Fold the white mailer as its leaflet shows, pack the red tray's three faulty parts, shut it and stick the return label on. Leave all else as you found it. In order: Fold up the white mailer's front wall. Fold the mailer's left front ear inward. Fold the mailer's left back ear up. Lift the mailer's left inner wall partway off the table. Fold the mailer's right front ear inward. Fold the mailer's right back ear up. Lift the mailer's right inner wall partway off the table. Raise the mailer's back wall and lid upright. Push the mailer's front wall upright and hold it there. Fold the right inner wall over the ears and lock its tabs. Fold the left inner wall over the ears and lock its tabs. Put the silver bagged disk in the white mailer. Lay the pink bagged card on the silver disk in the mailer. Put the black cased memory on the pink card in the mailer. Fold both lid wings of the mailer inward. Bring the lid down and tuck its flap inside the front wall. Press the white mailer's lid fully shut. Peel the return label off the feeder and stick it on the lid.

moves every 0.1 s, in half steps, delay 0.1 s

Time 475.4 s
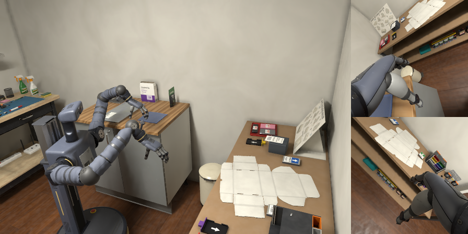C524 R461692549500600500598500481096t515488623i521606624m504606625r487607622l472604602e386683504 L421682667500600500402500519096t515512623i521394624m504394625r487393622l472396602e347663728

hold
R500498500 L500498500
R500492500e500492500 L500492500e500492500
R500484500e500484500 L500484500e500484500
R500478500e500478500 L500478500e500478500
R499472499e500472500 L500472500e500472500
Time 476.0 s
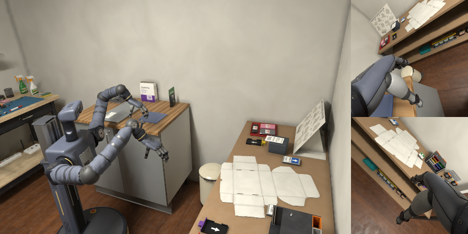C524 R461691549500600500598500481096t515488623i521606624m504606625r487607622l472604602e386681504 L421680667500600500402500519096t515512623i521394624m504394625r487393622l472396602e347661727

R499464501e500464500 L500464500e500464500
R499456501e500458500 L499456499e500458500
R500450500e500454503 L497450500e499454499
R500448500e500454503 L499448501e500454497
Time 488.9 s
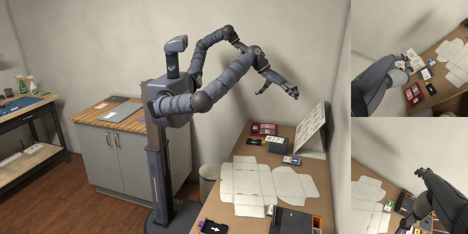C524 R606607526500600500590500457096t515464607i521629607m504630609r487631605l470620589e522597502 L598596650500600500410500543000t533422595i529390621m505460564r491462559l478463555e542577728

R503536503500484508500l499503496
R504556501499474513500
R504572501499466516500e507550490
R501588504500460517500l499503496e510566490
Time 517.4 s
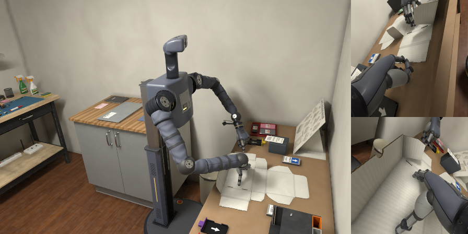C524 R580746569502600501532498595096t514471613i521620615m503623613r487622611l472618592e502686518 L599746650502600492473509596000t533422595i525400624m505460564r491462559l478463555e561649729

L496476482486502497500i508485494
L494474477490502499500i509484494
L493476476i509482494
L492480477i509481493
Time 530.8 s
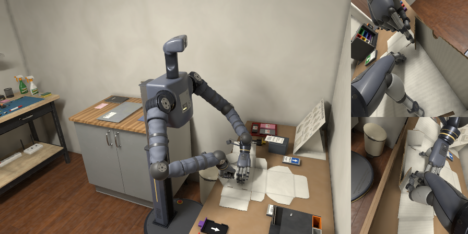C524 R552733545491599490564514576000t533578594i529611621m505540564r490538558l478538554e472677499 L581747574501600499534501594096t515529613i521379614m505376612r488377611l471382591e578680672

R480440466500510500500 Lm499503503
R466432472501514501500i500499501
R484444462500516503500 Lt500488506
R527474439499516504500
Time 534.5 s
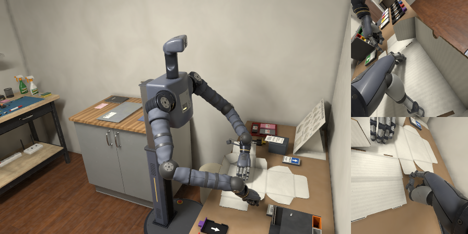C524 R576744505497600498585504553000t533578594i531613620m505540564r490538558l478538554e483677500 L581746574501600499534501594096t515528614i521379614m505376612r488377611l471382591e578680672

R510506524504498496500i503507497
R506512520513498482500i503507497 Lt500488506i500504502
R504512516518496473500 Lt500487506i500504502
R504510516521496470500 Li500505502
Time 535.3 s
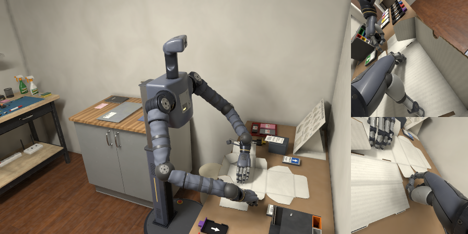C524 R577744508515598509584482551000t533578594i526604623m505540564r490538558l478538554e477681503 L581747574501600499534501594096t516529613i521380614m504377612r488377611l471382591e578680672

R514470537496496510500i509516493
R516474541494494514500i510518492
R518480547493494518500i510516492
R521476541492498517500i505507495
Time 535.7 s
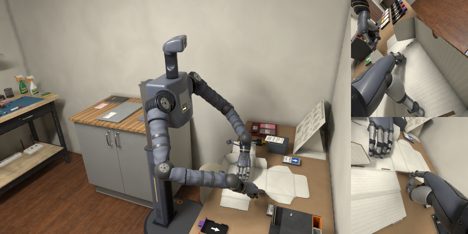C524 R578737512512599507585486552000t533578594i531614620m505540564r490538558l478538554e478678500 L581747574501600499534501594096t516529613i521380614m504377612r488377611l471382591e578680672

R521482544490498516500i503501499
R523488548490500516500i502498501
R525496551489500517500i500496502
R525504551489500520500i499496502
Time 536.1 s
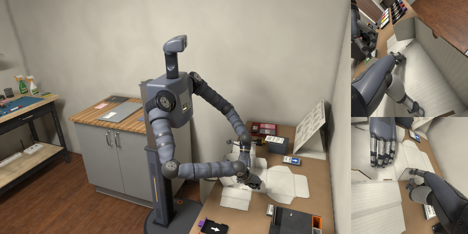C524 R582732523499600499585501553000t533578594i537621616m505540564r490538558l478538554e486677501 L582746575501600499533501594096t516528613i521380614m504376612r488377611l471382591e578680672

R523514548490500516500i498497502 Lt499489506i500504503
R520528542i498497502
R517538534500498503500i497500500
R511544523i497499501 Lt499488506i500504502
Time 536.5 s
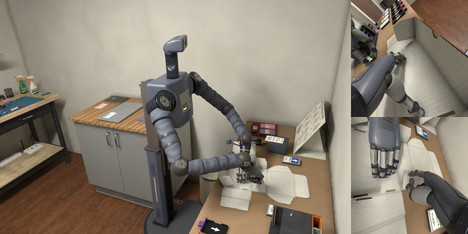C524 R586734534489599493584514552000t533578594i535616619m505540564r490538558l478538554e496678506 L582746574501600499534501594096t516529613i521380615m504377613r488377611l471382591e578680672

R507522504i496499501 Lt499489506
R499482484i495498501
R494452466i494495502
R491446460i496495502
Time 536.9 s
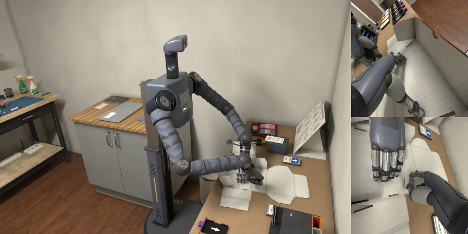C524 R587737536488599493583514553000t533578594i530614620m505540564r490538558l478538554e497680508 L582746574500600498534501594096t516530613i521380615m504377613r488377611l471382591e578680672

R486448455i499497501
R479446448i502499500
R466460438i502500500
R450488428500496503500
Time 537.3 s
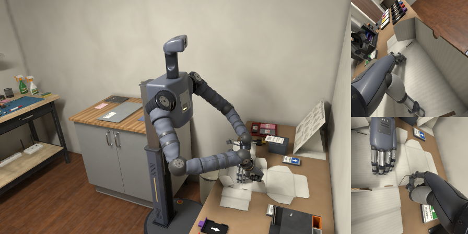C524 R583725527488599493584514553000t533578594i527610621m505540564r490538558l478538554e492674500 L581746574500600498534501594096t516530613i521380615m504377613r488377611l471382591e578680672

R439510422
R438514421500496500500
R436516425500496500500
R436520428501496501500
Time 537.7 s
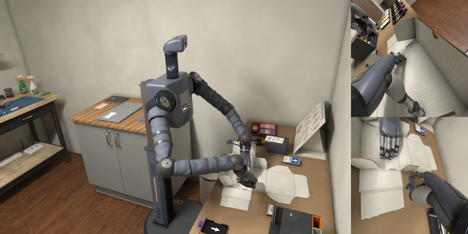C524 R570724511488599492582514555000t533578594i528610621m505540564r490538558l478538554e479669494 L581746574500600498534501594096t516530613i521380615m504377613r488377611l471382591e578680672

R433528434500496503500
R429538443497498506500e443474486
R431550456497500506500
R435558469497500506500
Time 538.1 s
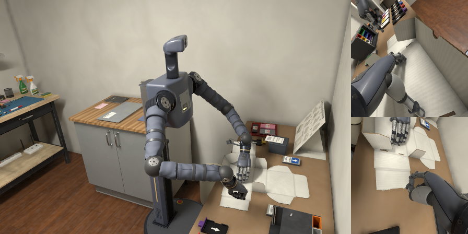C524 R554729497487599491581516557000t533578594i528610621m505540564r490538558l478538554e466664490 L581746574500600498534501594096t516530613i521380615m504377613r488377611l471382591e578680672

R453560482497500506500
R482556493
R500542500
R504522499
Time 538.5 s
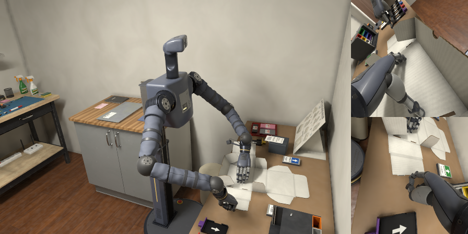C524 R543741493484598489580519557000t533578594i528610621m505540564r490538558l478538554e460664491 L581746574501600498534501594096t516530613i521380615m504377613r488377611l471382591e578680672

hold
hold
hold
R507508499
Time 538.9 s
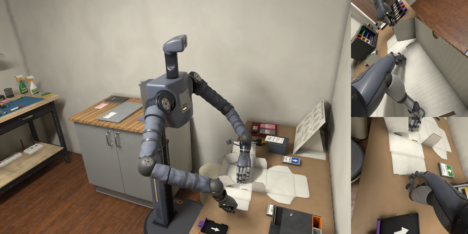C524 R543742493485598490580518557000t533578594i529610621m505540564r490538558l478538554e460665491 L581746574501600498534501594096t516530613i520380615m504377613r488377611l471382591e578680672

R511508497500498503500
hold
R508508500
R511508514497500503500
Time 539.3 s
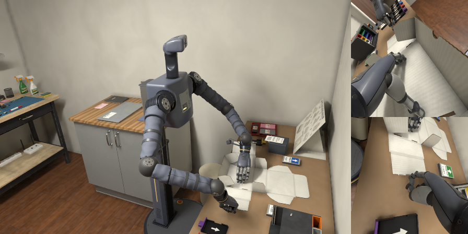C524 R544742493485598490580518558000t533578594i529609622m505540564r490538558l478538554e461666491 L581746574501600498534501594096t516530613i520380615m504377613r488377611l471382591e578680672

R514508528499500501500
R508514523507500490500
R501522513518498479500
R496526504524498473500i504511497
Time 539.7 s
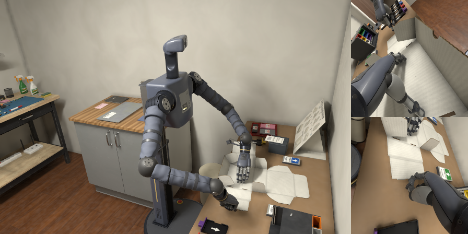C524 R546743496492599494581510558000t533578594i524600624m505540564r490538558l478538554e460666492 L581746574500600498534501594096t516530613i521380615m504377613r488377611l471382591e578680672

R499524504523498472500i504513496
R501506507517498477500i505514495
R507488513513498484500i506514495
R510478516510498490500i506515494
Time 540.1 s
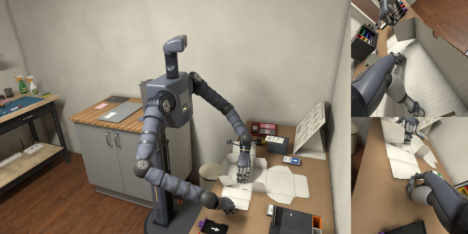C524 R545745496511599508581486558000t533578594i524601624m505540564r490538558l478538554e454670495 L581746574500600498534501594096t516530613i521381615m504378613r488377611l471382591e578680672

R510476521507498493500i507517494
R511476525i508518493
R511480523i508520492
R507490507497496508500i509521491
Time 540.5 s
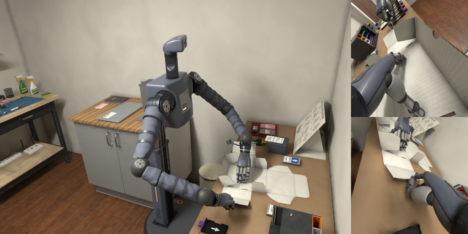C524 R546739498516598511580481557000t533578594i524601624m505540564r490538558l478538554e451668495 L581746574501600498534501594096t516530613i521381615m504378613r488377611l471382591e578680672

R501500490492496517500i510522491
R501514484486498523500i510519492
R504524487484498524500i508514493
R504532493484498524500i506510493
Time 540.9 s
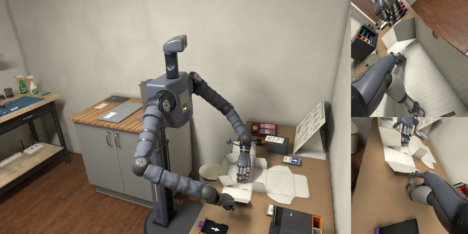C524 R544739495505600504581494558000t533578594i533619618m505540564r490538558l478538554e453665493 L581746574500600498534501594096t516530613i521381615m504377613r488377611l471382591e578680672

R506532492484498521500i503503497
R506522500490500513500i503503498
R508508511497500506500i502502498
R511502520i501502498
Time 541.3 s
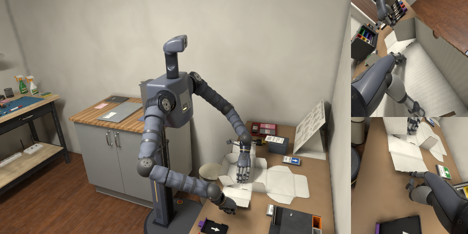C524 R544744493493600495581509558000t533578594i535619618m505540564r490538558l478538554e458667492 L581746574500600498534501594096t516530613i521380615m504377613r488377611l471382591e578680672

R511504523501498499500i501502498
R507508518508498489500i500502498
R504508513518498479500i501505495
R504494513520498475500i501504495
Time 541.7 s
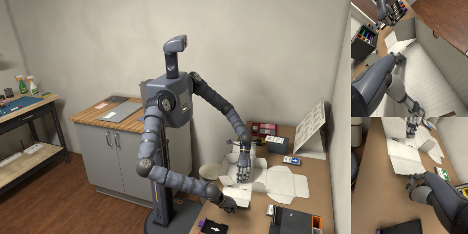C524 R545745496499600500582501558000t533578594i529611622m505540564r490538558l478538554e457667493 L581746574500600498534501594096t516530613i521381615m504378613r488377611l471382591e578680672

R507472516518498476500i503507493e473496504
R510458521513498484500i503508494
R513452521506498492500i502507495
R513450524i501505497
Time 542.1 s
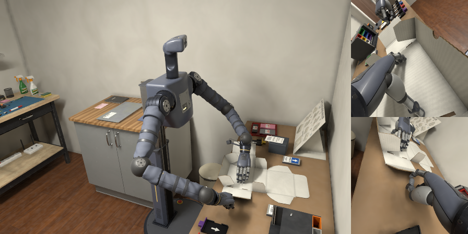C524 R546738499514598511580482557000t533578594i530612618m505540564r490538558l478538554e452667494 L581746574500600498534501594096t516530613i521381615m504378613r488377611l471382591e578680672

R513450524499498501500
R514452525497500506500i500503500
R517454528497500506500i500501501
R517456531496500507500
